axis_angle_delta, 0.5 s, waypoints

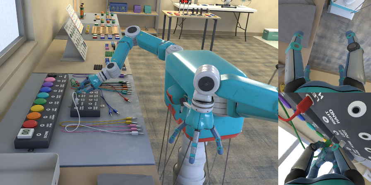R 562 -311 874, 87 7 -50, -8 100 1, 8, tips 0 -6 123, -12 0 96, 0 15 124, 17 0 76. L 234 458 1025, 0 0 -100, -50 -86 0, 126, tips 0 73 123, 73 0 123, 0 -73 123, -73 0 123. Base. Camera 577 1105 1506, -22 -89 -41, -98 21 6

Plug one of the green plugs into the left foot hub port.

right position: -0.2 -0.1 -1.5; rotation: 0.11 0.99 0.03 0.8; gripper: 0.0; thumb: 0.0 1.9 -1.3; index: -0.6 0.0 -1.2; middle: 0.0 -2.8 -1.8; ring: 0.0 0.0 0.4
left position: 0.0 -0.1 0.0
base: -0.1 0.0 0.0
